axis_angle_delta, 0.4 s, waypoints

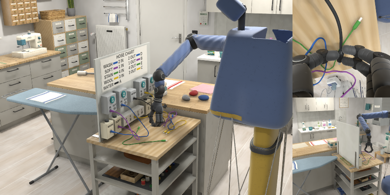R 666 -83 119, 9 16 -98, -87 49 0, 5, tips 0 -17 158, 15 11 160, -15 12 160. Base. Camera -515 1993 1134, 49 -81 -32, -86 -51 -2

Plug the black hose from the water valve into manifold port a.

position: 1.1 -4.1 2.3; rotation: 0.05 -0.03 -1.00 23.8; gripper: 0.0; thumb: 0.0 0.9 -0.5; index: 0.0 -0.7 -0.4; middle: 0.0 -0.7 -0.4
base: 0.0 0.0 0.0
